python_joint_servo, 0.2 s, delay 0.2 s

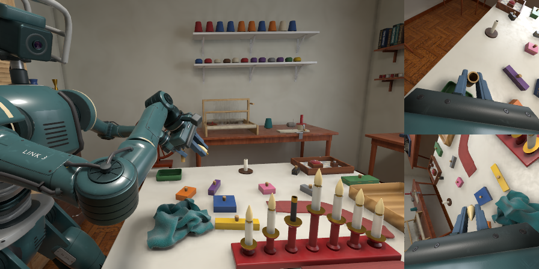R joints 72 23 -63 108 -133 86 -72, 529 -2 1019, 61 29 -74, -36 -73 -58, 17. L joints 7 67 -17 123 -155 68 60, 483 395 890, 70 23 -68, 30 -96 -2, 19. Torso joints 363. Base. Camera 437 -657 1206, 13 97 -20, 99 -14 -3
right.servo_j([1.265, 0.393, -1.104, 1.883, -2.327, 1.499, -1.256])
right.gripper.move(0.017)
left.servo_j([0.126, 1.163, -0.300, 2.139, -2.699, 1.194, 1.040])
left.gripper.move(0.019)
torso.move(0.363)
base.move(0.000, 0.000, 0.000)

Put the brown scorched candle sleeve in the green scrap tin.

right.servo_j([1.264, 0.394, -1.104, 1.884, -2.327, 1.498, -1.256])
right.gripper.move(0.014)
left.servo_j([0.128, 1.162, -0.301, 2.139, -2.700, 1.196, 1.040])
left.gripper.move(0.016)
base.move(0.000, 0.000, 0.028)
